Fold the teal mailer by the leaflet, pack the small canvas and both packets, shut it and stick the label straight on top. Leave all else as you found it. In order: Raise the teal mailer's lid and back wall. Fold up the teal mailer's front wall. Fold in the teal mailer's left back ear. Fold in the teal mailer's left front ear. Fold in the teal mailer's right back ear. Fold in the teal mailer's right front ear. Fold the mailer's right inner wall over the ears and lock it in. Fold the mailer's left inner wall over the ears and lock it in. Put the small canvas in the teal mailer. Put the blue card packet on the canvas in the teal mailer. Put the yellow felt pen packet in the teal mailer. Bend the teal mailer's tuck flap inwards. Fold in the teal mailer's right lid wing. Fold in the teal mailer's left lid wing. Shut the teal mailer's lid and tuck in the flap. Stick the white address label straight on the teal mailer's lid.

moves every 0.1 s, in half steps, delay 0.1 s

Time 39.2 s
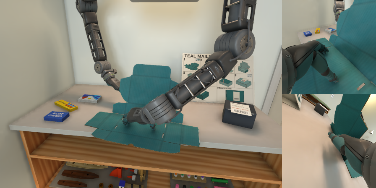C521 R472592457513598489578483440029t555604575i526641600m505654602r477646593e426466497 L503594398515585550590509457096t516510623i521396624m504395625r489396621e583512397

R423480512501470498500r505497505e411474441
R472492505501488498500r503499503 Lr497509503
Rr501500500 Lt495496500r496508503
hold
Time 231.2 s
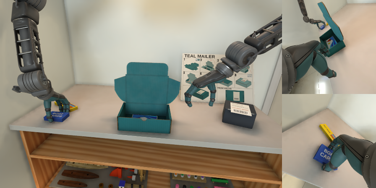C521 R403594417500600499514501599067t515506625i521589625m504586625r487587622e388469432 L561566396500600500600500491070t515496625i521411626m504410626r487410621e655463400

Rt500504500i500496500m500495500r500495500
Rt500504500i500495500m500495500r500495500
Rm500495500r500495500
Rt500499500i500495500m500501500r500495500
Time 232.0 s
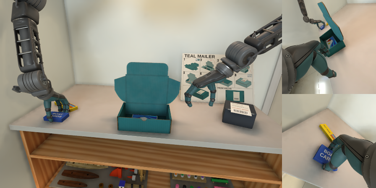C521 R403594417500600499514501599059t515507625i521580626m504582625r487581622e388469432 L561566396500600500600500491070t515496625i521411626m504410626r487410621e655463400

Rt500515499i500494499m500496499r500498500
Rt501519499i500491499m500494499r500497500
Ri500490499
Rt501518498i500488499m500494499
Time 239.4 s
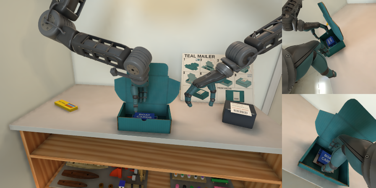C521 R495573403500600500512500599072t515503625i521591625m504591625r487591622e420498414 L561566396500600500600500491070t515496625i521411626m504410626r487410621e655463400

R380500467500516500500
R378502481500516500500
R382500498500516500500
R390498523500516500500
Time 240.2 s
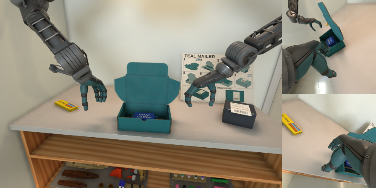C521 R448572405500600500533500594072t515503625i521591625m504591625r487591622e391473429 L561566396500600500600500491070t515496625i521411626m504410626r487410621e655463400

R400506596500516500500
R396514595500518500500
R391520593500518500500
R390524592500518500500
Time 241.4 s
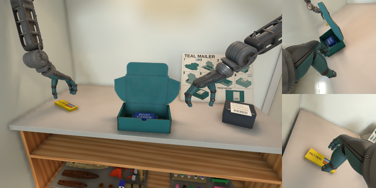C521 R399580448500600499558501582072t515503625i521591625m504591625r487591622e380445442 L561566396500600500600500491070t515496625i521411626m504410626r487410621e655463400

R503536497
R504568495
R505570497
R500548497
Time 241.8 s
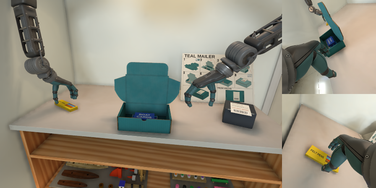C521 R400588447500600499558500582072t515503625i521591625m504591625r487591622e382452443 L561566396500600500600500491070t515496625i521411626m504410626r487410621e655463400

R497528500
R500518500
R500510500
hold
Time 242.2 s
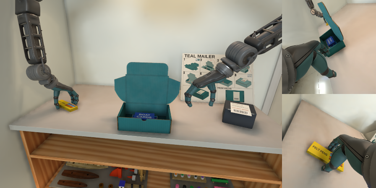C521 R400594447500600499558500582072t515503625i521591625m504591625r487591622e384459443 L561566396500600500600500491070t515496625i521411626m504410626r487410621e655463400

hold
Rt500504500i500495500m500495500r500495500
hold
Rt500504500i500495500
Rt500504500i500495500m500495500r500495500
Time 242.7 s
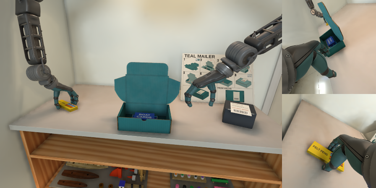C521 R400594447500600500558500582066t515506625i521586625m504588625r487586622e385460443 L561566396500600500600500491070t515496625i521411626m504410626r487410621e655463400

Rt500504500i500495500m500495500r500495500
Ri500495500m500495500r500495500
Rt500504500i500495500m500495500r500495500
Rt500504500i500495500m500495500r500495500
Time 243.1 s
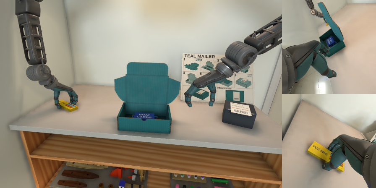C521 R400594447500600500558500582057t515510625i521582625m504583625r488581622e385460443 L561566396500600500600500491070t515496625i521411626m504410626r487410621e655463400

Rt500504500i500495500m500495500r500495500
Rt500504500i500495500m500495500r500495500
Rt500504500i500495500m500495500r500495500
Rt500504500i500495500m500495500r500495500
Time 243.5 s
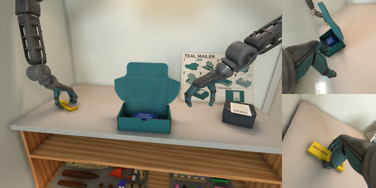C521 R400594447500600500558500582047t515515625i521577625m504576625r488575622e385460443 L561566396500600500600500491070t515496625i521411626m504410626r487410621e655463400

Rt500504500i500495500m500495500r500495500
Rt500499500i500495500m500495500r500500499
Ri500494500m500501500r500501500
R500502500i500494500m500501500
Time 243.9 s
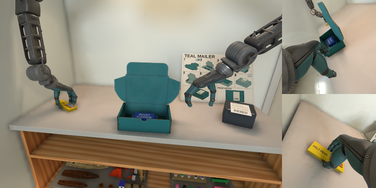C521 R400594447500600500558500582043t515515625i521573626m504572626r487572622e385460443 L561566396500600500600500491070t515496625i521411626m504410626r487410621e655463400

Rt500503500i500498500m500499500
Rt500511499i500496499m500496499r500498500
Rt501518497i500492498m500494499r500497499
Rt501520496i500489497m500494498r500497499
Rr500497499
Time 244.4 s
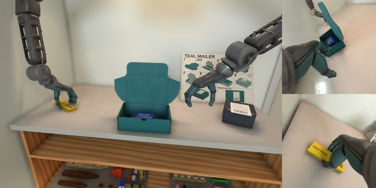C521 R400594447500600500558500582040t515516625i520572626m504572625r487572622e385460443 L561566396500600500600500491070t515496625i521411626m504410626r487410621e655463400

Ri500487497m500492498
hold
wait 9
R503482497
R508460494
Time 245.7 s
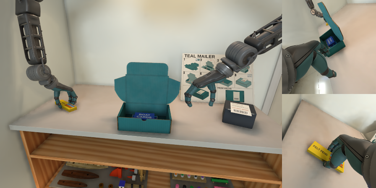C521 R400594448500600500558500582038t516518624i521571625m504570625r487570621e385460443 L561566396500600500600500491070t515496625i521411626m504410626r487410621e655463400

R512446489
R519444485500498500500
R533446468501494498500
R548450454501488498500
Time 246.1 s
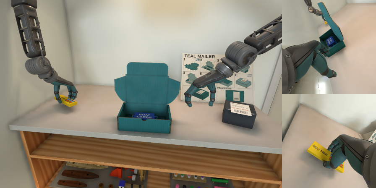C521 R402585445500600499557501582037t516517624i521570625m504570625r487570621e382451442 L561566396500600500600500491070t515496625i521411626m504410626r487410621e655463400

R563454438500480500500
R572458430500472500500
R579464423500470500500
R581470422500472500500
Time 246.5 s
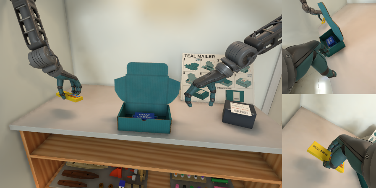C521 R414575433500600500546500589037t516517624i521570625m504570625r487570621e381448440 L561566396500600500600500491070t515496625i521411626m504410626r487410621e655463400

R583478424500476500500
R583484424500480500500t499518497i500490498
R584490422500482500500
R586496424500484500500
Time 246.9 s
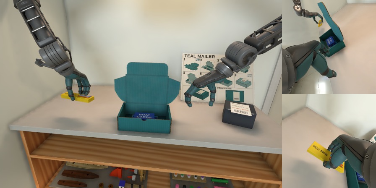C521 R431570417500600500529500596037t516517624i521570625m504570625r487570621e384459436 L561566396500600500600500491070t515496625i521411626m504410626r487410621e655463400

R587502425500486500500
R589504432500486500500
R591504445500488500500
R594502460500490500500
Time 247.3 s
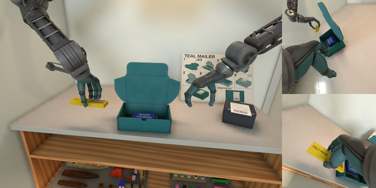C521 R450570402500600500518500598038t515517624i521570625m504570625r487570621e393476427 L561566396500600500600500491070t515496625i521411626m504410626r487410621e655463400

R601502482500492500500
R608504502499494502500t501519496m501494498r500499500
R615506521500496500500
R618506532498496499500
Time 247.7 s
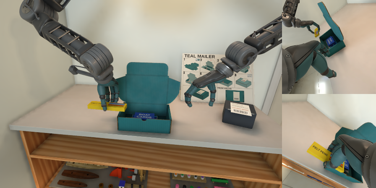C521 R470570397500600500512500599038t515517624i521570625m504570625r487570621e405489419 L561566396500600500600500491070t515496625i521411626m504410626r487410621e655463400

R615504542
R609504545500496500500
R592504541
R574504531
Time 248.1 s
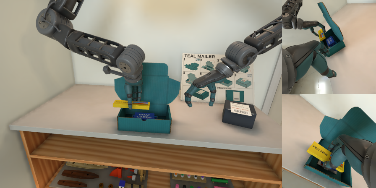C521 R494572405500600500509500600037t515518624i521570625m505570625r487571621e420499417 L561566396500600500600500491070t515496625i521411626m504410626r487410621e655463400

R541502517
R515502508
Rt502518497
hold
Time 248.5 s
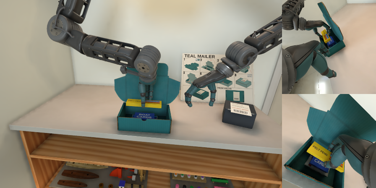C521 R504572409500600500509500600037t515518624i521570625m505570625r487571621e427503416 L561566396500600500600500491070t515496625i521411626m504410626r487410621e655463400

hold
R501518498
R504536501
R506546502
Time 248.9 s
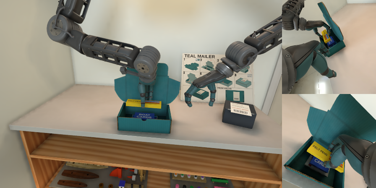C521 R504574409500600500509500600037t516518624i521570625m505570625r487570621e428503417 L561566396500600500600500491070t515496625i521411626m504410626r487410621e655463400

R504544501
R503536500
R502524501
R502516501
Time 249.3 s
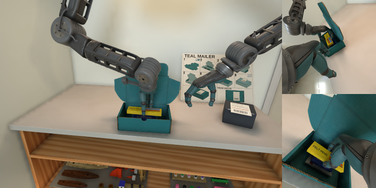C521 R505582409500600500509500600037t516518624i521570625m505570625r487570621e431504416 L561566396500600500600500491070t515496625i521411626m504410626r487410621e655463400

R500510500
hold
hold
R500500500
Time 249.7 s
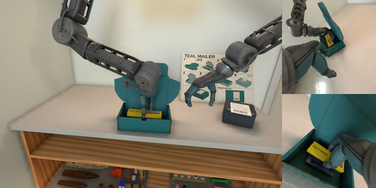C521 R505585409500600500509500600037t516518624i521570625m505570625r487570621e432505416 L561566396500600500600500491070t515496625i521411626m504410626r487410621e655463400

hold
Rt500514498i499492498m500496499 L500498503500500503500t500503500i500497500m500497500r500496500
Rt500505500i500497500m500498500 L504492511501508508500
Rt500499500i500501500m500501500r500501500 L507486517498514514500i500497500m500497500
R500498500t500497500i500503500m500503500r500504500 L510484516498516517500
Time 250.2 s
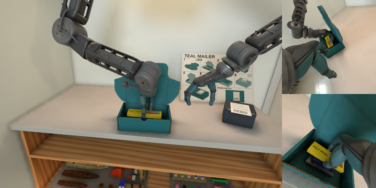C521 R505585410500600500509500600039t516517625i521571626m504570625r487570621e432505416 L561565398496600500599504488075t515499625i521408626m504408626r487407621e655462399

Rt500496500i500505500m500505500r500506500 L507484519500516516500
R500498500t500494500i500511500m500510500r500509500 L507484517500514516500e502472464
Rt500497500i500508500m500508500r500507500 L508486515498512514500e501474466
Rt499500500 L511490509498510511500e502480480
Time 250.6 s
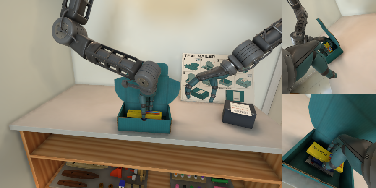C521 R505585410500600500509500600052t516511625i521579626m504578626r487578621e432505417 L562562401484599500596515477077t515499625i521407626m504407626r487407621e657456394

R500498500m500501500 L506490511499510510500e503490500
Ri500499500 L502490513499510510500
Rt500501500 L502490510499508510500
L504490511499508510500
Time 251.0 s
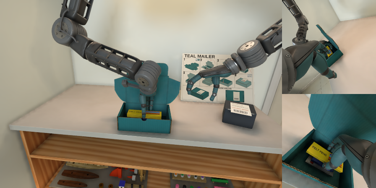C521 R505584409500600500509500600053t515512625i521581626m504581625r487580621e432505417 L564560404478598500593521471077t515499625i521407626m504407626r487407621e657453393

R500498500t500495500i500505500m500505500r500506500 L506490511499510510500
R500486497t500483500i500517500m500517500r500518500 L508484518498518517500
R501472496t500476499i500525499m500524500r500522500 L510474528497524527500
R499462492m500520499 L509470532496528531500
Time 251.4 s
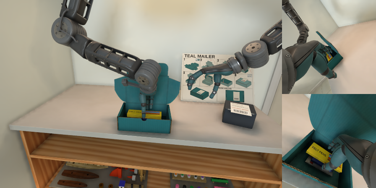C521 R506582409500600500509500600074t515503625i521592626m504591626r487592622e431505416 L565557407468595502587530461077t515499625i521407626m504407626r487407621e659452397

R496462489t500495499i500505499m500505499r500505500 L508472531496528531500
R490468484500510500500t500499499i500501500m500502499r500503500 L502476528496526529500
R487480481500524500500t500499500 L499478528497524527500
R483488480499546502500m500502500 L491482529497524524500
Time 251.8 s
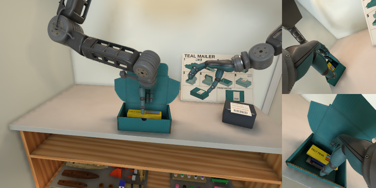C521 R505575406500600500514500599096t515491624i521604625m504603625r487603622e428503416 L565551413449586508570546445077t515499625i521407626m504407626r487407621e660450399

R479492479499566502500 L481486528499522523500
R476496479499584502500 L471490527497520521500
R476498476497596503500 L466492526498518520500
R476500476497604503500 L465494525498518520500
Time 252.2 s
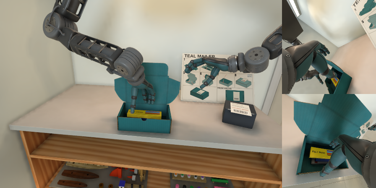C521 R500574402498600499560502580096t515489623i521604624m504605625r487605622e420500424 L560548419438577515552555435077t515499625i521407626m504407626r487407621e658455398

R476502476497606503500 L466494523498518517500
R477502477496602502500 L469496520498514514500
R482502479496596502500 L476496516498510511500
R483502483497580500500 L486498509499506507500
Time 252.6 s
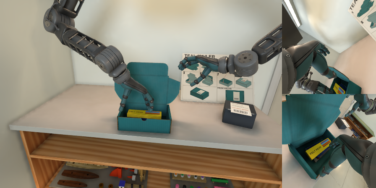C521 R495574397495600500598505518096t515489623i521604624m504605625r487605622e411495441 L553546424431569521538560429077t515499625i521407626m504407626r487407621e655462397

R485502487497564500500
R492500491497538500500 L500500500
R498500499499514502500
hold
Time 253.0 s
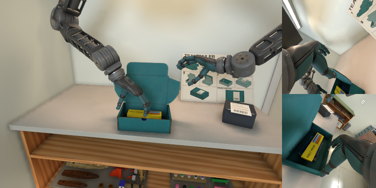C521 R493574395495600501598505480096t515489623i521604624m504605625r487605622e411492454 L552546425430568523535560428077t515499625i521407626m504407626r487407621e654464397

hold
hold
hold
R501508498 L480500501
R503516500 L461500505
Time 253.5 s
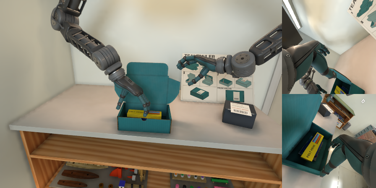C521 R493574395494600501598506480096t515489623i521604624m504605625r487605622e412492454 L552546425430568522535560428077t515499625i521407626m504407626r487407621e654464397

R501520498500498500500 L442500508
R501522498 L438500510
R500522497 L434500508e469542484
R499520502 L435500507e468540482
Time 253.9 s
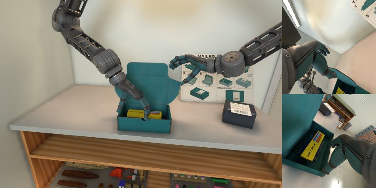C521 R493578394494600501598506481096t515489623i521604624m504605625r487605622e413493453 L542546427430568522535560428077t515499625i521407626m504407626r487407621e650471396

R497516500 L445500502e471534485
R496516502i500502499m500499500 L457498500500498500500t500496500i500504500m500505500r500505500e477526490
Rt500507502i500499501m500497501 L471498493511492499500
Rt500514504i500495502m500496501 L480496490524484500500i500504500m500505500r500505500
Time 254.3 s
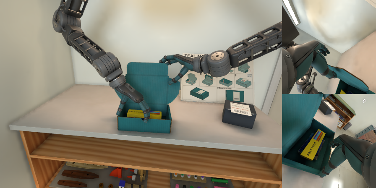C521 R493581394494600501598506481096t515486622i521605624m504605625r487605622e414494453 L530546427430568522536560429076t515499625i521408626m504408626r487407621e644478392

R497510503t501518505i500493502m500496501 L486496488540472497500t500501500i500499500m500500499e502516547
Rt501518504i500493502 L491496486552464495500t500493500i500504500m500502499e506518572
Rt501502501i500504499m500503500 L493498486556464494500t501483499i499509500m500505499e504516581
Rm500504499 L495500485555466489500t502472497i499515499m500508499r500504500e501512575
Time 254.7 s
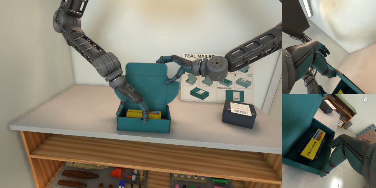C521 R492581394492600501598508481095t515489623i521598626m504600626r487605622e415494453 L527545425427563527548575454069t514496625i521411626m504412625r488412621e644481401

L493500486547472483500t504464494i499519498m500511499r500507500e502504561
Ri499505498 L495504488540478476500t506466493i500517497m500512499r499506500e504498546
Ri498506498 L495506488532484472500t507476495i500508499m500507500r499505501e506494524
Rt505504502i497507498 L496508489531488468500t506485497i500505500m500507500r499504501
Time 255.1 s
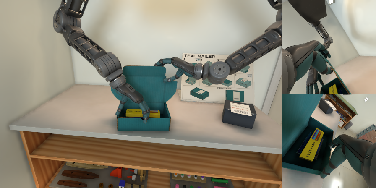C521 R493581394492600501598508481096t512487622i523600626m504604625r487605622e414494453 L525546422428561532562578491033t510476623i520432624m504424624r489407621e644483413

Rt505505502i497508497 L497510492529496467500t505494500i500500501m500507501r499503501
Rt506506502i497508497 L495512493528502466500t505498501i500499501m500506501r499502501
Ri496509496 L494514498526510464500t505502501i501496501
Rt507507502i496510496 L496518499525512463500t506503501m499505499
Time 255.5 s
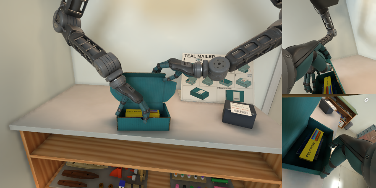C521 R492581395492600501598508482096t512486622i523600626m504604625r487605622e414494453 L525547420440567543577564507025t510470623i520435624m505425626r489407621e645482409

Rt507507503 L498520499518512468500t506504501i500496500r499501500
Rt507508503i495511496 L502520501510508477500t506505501i500497500r499500500
Rt507508503 L505516507497500497500t506511502i500492501m498499501r499499500
Ri494511495 L509512511484492518500t505523502i500481502m499487502r500496500
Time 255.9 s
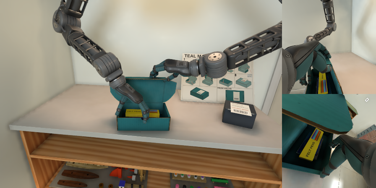C521 R492581394492600501598508482096t513487623i523602626m504604625r487605622e414494452 L524547420455570555587549508030t509472623i521430625m506424624r488407622e643482397

Rt507508502 L512504513471488533500t504527502i500474501m499485502r500495500
Rt508508503i494510496 L511496509463490542500t505529500i500479499m498480500r499496500e508502579
L509492508462498541500t507526498r498497500e501504554
L506494508464506535500t507520497r498497500e496506529
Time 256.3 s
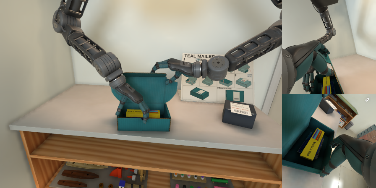C521 R492581394491600501598509482096t514489623i520606624m504604625r487605622e414494452 L525547421438567540574567503072t510494625i521405626m505409626r489403622e644482410

L506494508466512529500t506514497r498498500
Rt506508502i499503498 L506494508470516525500t504508498
Ri499502499 L508496507474516517500t501500500r499500500
Rt504508502i500501499 L509496505479514511500t498492502r501501500
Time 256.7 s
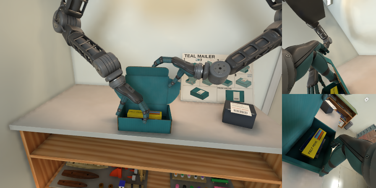C521 R492581394492600501598508482096t517489623i518609623m504604625r487605622e414494452 L526545422426560530557580480096t518514622i521402625m504401625r487400622e643484414

Ri500499500 L507496504483512507500t497491502r501501500
Rt503508502i501499500 L507498504488510505500t498493502
Rt502508502i501497501 L504500501492506503500
Ri501496501
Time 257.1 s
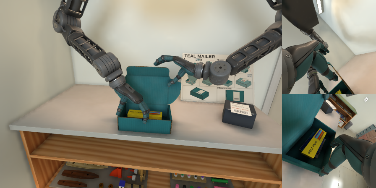C521 R492581394492600501598508481096t518489623i518608622m504604625r487605622e414494453 L527544423425559529549580465090t516507624i521402625m504401625r488401622e643484412

Rt501509502i502496502 L502502501
hold
Rt501509502 L502500501
Rt501509502
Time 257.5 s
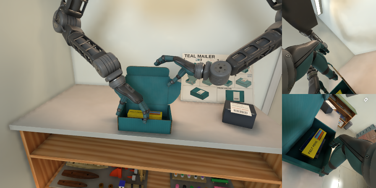C521 R492581394492600501598508481096t517489623i520604624m504604625r487605622e414494453 L527545423425559529548580464089t516505625i521402625m504401625r488401622e643484412

Rt501509502i501500500
Rt500508501
Rt500507501
Rt500505501
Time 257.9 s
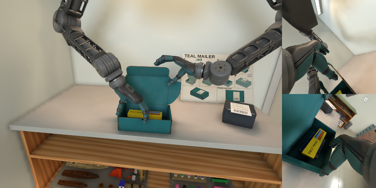C521 R492581394492600501598508481096t516490623i521604624m504604625r487605622e414494453 L527545423425559529548580464089t516505625i521402625m504401625r488401622e643484412

Rt500502500
hold
Rt500502500
hold
